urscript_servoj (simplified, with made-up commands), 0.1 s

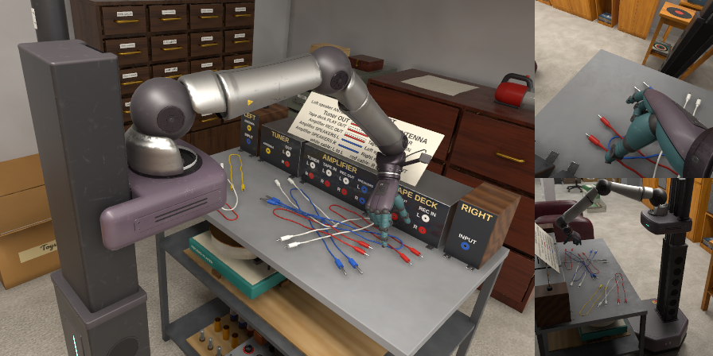R joints 17 81 11 48 142 -78 10, 594 -238 72, 19 -39 -90, -98 -6 -19, 72, tips 15 -12 123, 15 105 124, 6 44 74, -10 40 67, -21 39 60. Torso joints 819. Base. Camera -328 -666 697, 63 63 -46, 73 -68 6
servoj([0.3010, 1.4097, 0.1864, 0.8429, 2.4855, -1.3604, 0.1788])
rq_move(64)
set_thumb([0.015, -0.012, 0.123])
set_index([0.015, 0.105, 0.124])
set_middle([0.006, 0.044, 0.074])
set_ring([-0.010, 0.040, 0.067])
set_little([-0.021, 0.039, 0.060])
set_torso([0.819])
set_base([0.000, 0.000, 0.0000])

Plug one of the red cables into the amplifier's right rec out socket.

servoj([0.3023, 1.4123, 0.1860, 0.8401, 2.4850, -1.3598, 0.1773])
rq_move(76)
set_thumb([0.015, -0.008, 0.124])
set_index([0.015, 0.098, 0.125])
set_middle([0.006, 0.043, 0.074])
set_ring([-0.010, 0.040, 0.066])
set_base([0.000, 0.000, 0.0001])
